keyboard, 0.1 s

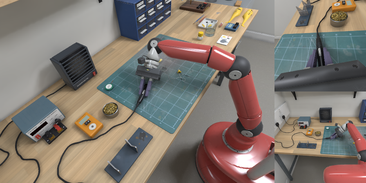R -33 568 488, -32 64 -70, -91 0 41, 21. Camera 587, -8 75 66, 99 11 0

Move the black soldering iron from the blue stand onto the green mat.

> z29
